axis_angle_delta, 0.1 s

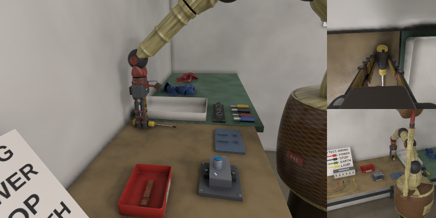R 642 -404 27, -1 0 -100, -46 -89 0, 46. Camera 753 448 412, -22 -91 -36, -97 25 -4

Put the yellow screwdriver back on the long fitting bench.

position: 0.0 0.0 0.2
